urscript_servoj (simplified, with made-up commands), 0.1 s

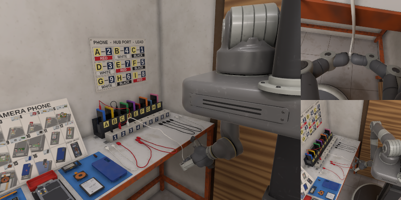R joints 64 98 0 117 -23 -85 78, 365 -170 690, 79 0 -61, 4 -100 6, 1, tips 0 -15 156, 30 124 158, 0 10 159, -30 121 160. Torso joints 911. Base. Camera -108 535 1267, 68 -68 -27, -72 -70 -4
servoj([1.1122, 1.7020, 0.0053, 2.0368, -0.4027, -1.4898, 1.3637])
rq_move(252)
set_thumb([0.000, -0.015, 0.156])
set_index([0.030, 0.124, 0.158])
set_middle([0.000, 0.010, 0.159])
set_ring([-0.030, 0.121, 0.160])
set_torso([0.911])
set_base([0.000, 0.000, 0.0000])

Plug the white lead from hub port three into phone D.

servoj([1.0948, 1.7208, 0.0183, 2.0016, -0.3890, -1.4677, 1.3644])
rq_move(255)
set_thumb([0.000, -0.004, 0.150])
set_index([0.030, 0.125, 0.156])
set_middle([0.000, -0.010, 0.147])
set_base([0.000, 0.000, -0.0003])
